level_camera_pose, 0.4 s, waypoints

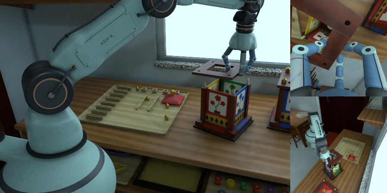R 323 405 974, -3 100 2, 76 3 -65, 35, tips 0 -39 147, 18 10 143, -13 11 144. Base. Camera 660, -3 45 89, 100 6 0
R581601494497600502576503435035t500500500i500500500m500500500 B500500500

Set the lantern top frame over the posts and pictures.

R586606492497600502575503434020t500523492i504491500m500484496
